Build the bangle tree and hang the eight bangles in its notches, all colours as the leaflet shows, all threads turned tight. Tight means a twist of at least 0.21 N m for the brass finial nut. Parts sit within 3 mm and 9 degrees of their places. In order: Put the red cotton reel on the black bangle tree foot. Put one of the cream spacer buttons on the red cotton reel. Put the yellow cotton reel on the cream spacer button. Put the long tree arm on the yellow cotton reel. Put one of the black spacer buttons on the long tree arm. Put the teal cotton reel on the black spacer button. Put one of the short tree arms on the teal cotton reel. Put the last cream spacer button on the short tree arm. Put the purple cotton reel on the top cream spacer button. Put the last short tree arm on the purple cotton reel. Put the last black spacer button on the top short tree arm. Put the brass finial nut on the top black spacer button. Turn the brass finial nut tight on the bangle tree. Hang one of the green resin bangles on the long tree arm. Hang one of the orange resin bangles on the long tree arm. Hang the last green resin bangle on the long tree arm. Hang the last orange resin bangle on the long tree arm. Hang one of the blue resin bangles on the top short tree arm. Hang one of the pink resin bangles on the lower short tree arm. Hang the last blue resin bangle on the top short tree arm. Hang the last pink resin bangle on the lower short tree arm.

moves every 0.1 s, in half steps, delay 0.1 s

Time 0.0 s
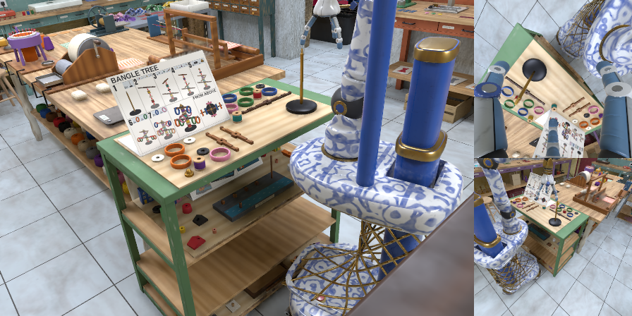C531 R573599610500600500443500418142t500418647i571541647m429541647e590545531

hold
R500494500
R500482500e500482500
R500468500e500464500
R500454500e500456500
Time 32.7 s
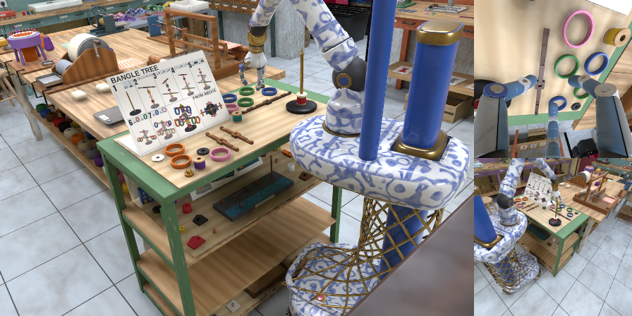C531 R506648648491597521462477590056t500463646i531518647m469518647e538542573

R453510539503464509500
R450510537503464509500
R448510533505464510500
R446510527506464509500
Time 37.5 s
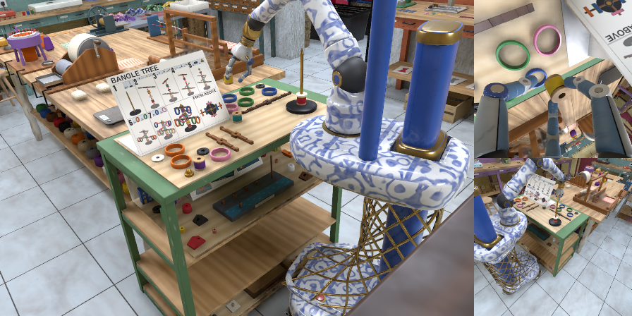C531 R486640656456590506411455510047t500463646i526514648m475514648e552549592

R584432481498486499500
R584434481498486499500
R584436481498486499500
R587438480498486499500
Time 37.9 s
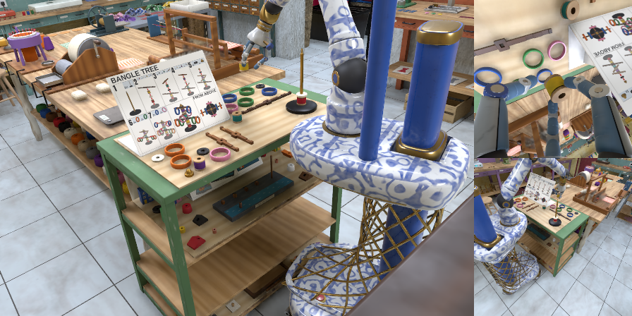C531 R504626651455590502410455501047t500463646i526514648m475514648e564539584

R589438481498486499500
R589440481498486499500
R589440481498486499500
R590442480498484499500
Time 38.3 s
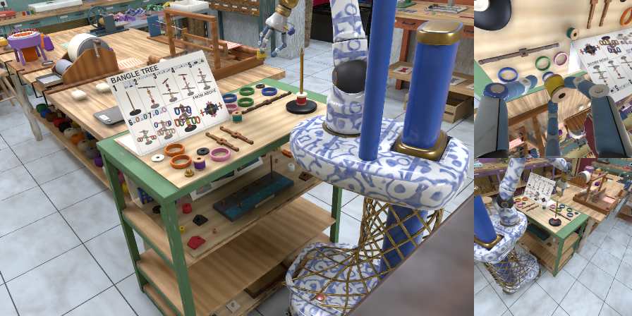C531 R523612647456590497411456493047t500463646i526514648m475514648e572532576

R590442480498484499500
R590444480497486501500
R591444481497486501500
R592448479499486502500
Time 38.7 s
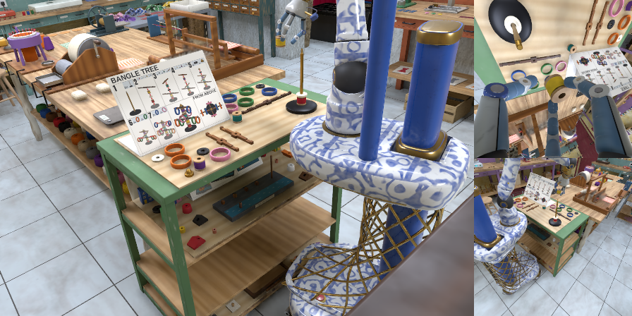C531 R542600642456589492412455484047t500463646i526514648m475514648e578529568

R590456480500486500500
R566480486498490499500
R542504491497494501500
R518510498
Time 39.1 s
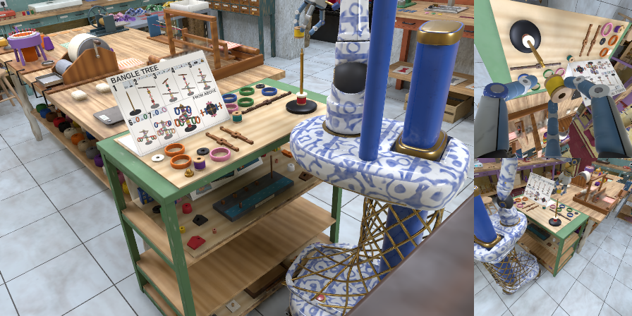C531 R558593638456589488414455477047t500463646i526514648m475514648e582527565

hold
hold
hold
R504524498
R505546496499500497500
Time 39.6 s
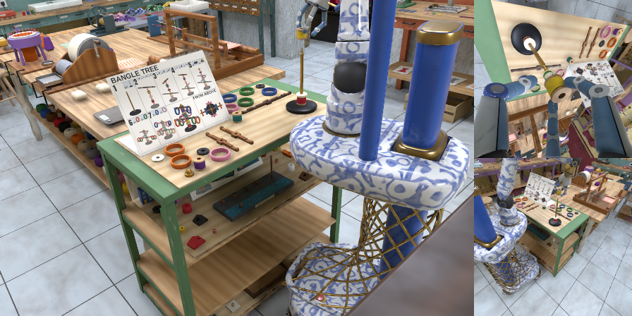C531 R559594638456589488414454477047t500463646i526514648m475514648e582528565

R504548498
R503540499
R501536498
R500534500
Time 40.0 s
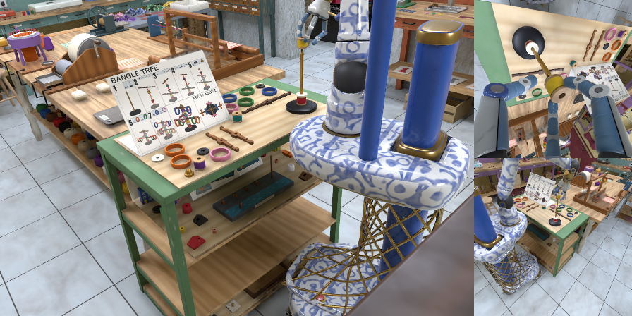C531 R560604637457589487414455477047t500463646i526514648m475514648e583528567

R500536500
R500544500
R502560501
R503576499
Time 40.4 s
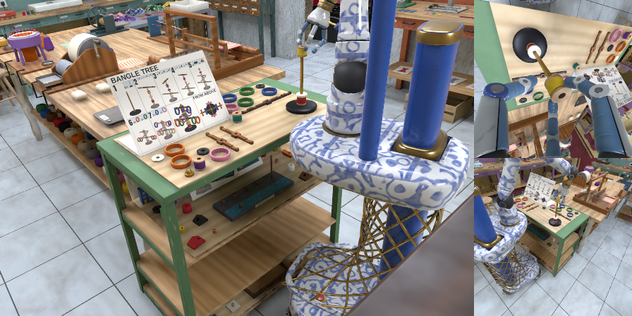C531 R560612637457589487414455477047t500463646i526514648m475514648e583529569

R503584499
R500584500
R500584500
R501586498
